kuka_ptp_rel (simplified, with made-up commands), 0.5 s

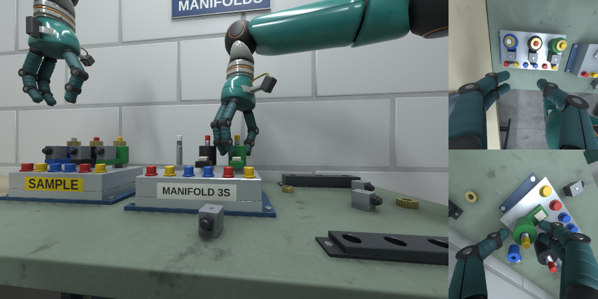R joints 130 40 -76 84 107 -95 -68, 505 13 106, -4 3 -100, -78 63 5, 49, tips 0 -33 145, 12 33 146, -12 32 147. L joints 135 96 -78 93 -69 112 -59, 463 396 217, 1 -1 -100, 1 -100 1, 45, tips 0 32 146, 12 -30 147, -12 -30 147. Torso joints 369. Base. Head 6 0. Camera 183 9 104, 99 10 0, 10 -99 0

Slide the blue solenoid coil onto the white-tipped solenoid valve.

R: PTP_REL {A1 3.20, A2 8.13, A3 2.55, A4 2.73, A5 4.31, A6 -5.61, A7 -2.57}
R: GRIP(39.3)
R: SET_thumb({thumb_x 0.0, thumb_y 4.5, thumb_z -0.5})
R: SET_index({index_x 0.0, index_y -4.0, index_z -0.4})
R: SET_middle({middle_x 0.0, middle_y -3.1, middle_z -0.1})
L: PTP_REL {A1 -1.09, A2 -10.53, A3 -1.73, A4 0.91, A5 0.53, A6 -6.38, A7 37.90}
L: GRIP(49.0)
L: SET_thumb({thumb_x 0.0, thumb_y 1.7, thumb_z -0.3})
L: SET_index({index_x 0.0, index_y -1.3, index_z 0.0})
L: SET_middle({middle_x 0.0, middle_y -1.3, middle_z 0.0})
